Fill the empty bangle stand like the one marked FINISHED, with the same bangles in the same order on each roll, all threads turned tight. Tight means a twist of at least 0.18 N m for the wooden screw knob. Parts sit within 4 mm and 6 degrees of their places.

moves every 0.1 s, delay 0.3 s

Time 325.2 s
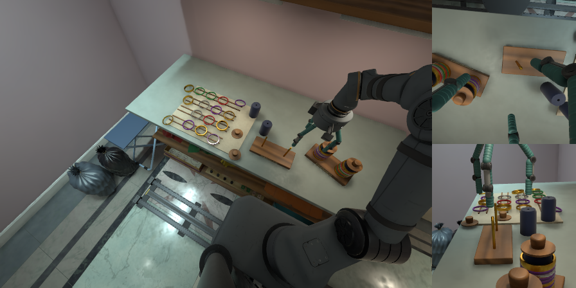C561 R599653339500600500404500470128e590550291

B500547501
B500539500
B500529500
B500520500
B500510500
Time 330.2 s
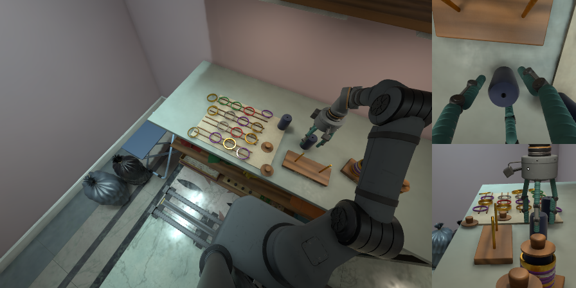C561 R622683358500600500404500470075e607574313

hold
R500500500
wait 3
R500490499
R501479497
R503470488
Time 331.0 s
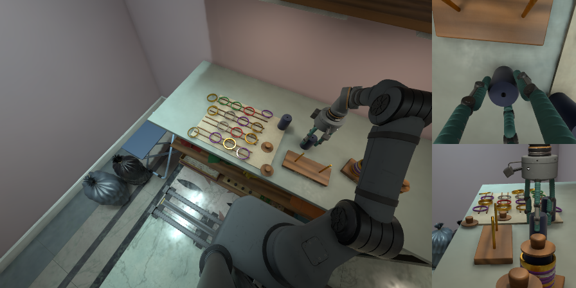C561 R622683358500600500404500470053e607574313

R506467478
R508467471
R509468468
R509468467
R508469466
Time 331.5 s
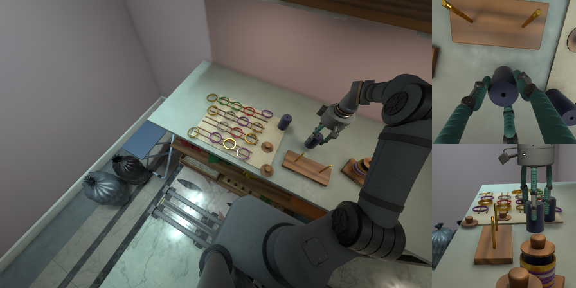C561 R623671352501600501405501470053e606566306

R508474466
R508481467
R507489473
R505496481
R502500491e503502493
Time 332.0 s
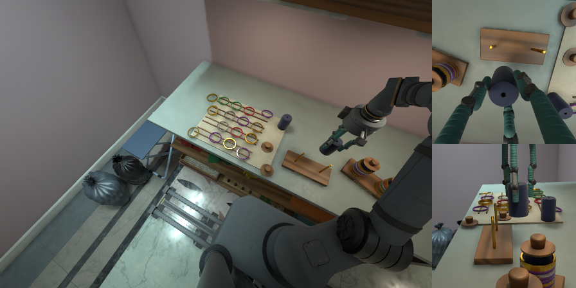C561 R628655334501600501404501470053e606553287

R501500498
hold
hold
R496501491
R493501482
